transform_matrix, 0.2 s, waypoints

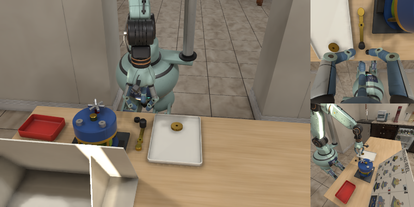R 428 119 108, 0 0 -100, -41 -91 0, 38, tips 0 -27 146, 23 13 146, -23 13 146. Base. Camera 1197 334 661, -80 -18 -57, -22 98 0
matrix: 0.911 -0.412 0.005 0.428 -0.412 -0.911 -0.004 0.119 0.006 0.001 -1.000 0.108; gripper: 0.038; thumb: 0.000 -0.027 0.146; index: 0.023 0.013 0.146; middle: -0.023 0.013 0.146
base: 0.000 0.000 0.000

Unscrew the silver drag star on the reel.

matrix: 0.911 -0.413 0.001 0.436 -0.413 -0.911 -0.005 0.110 0.003 0.004 -1.000 0.168; middle: -0.023 0.014 0.146
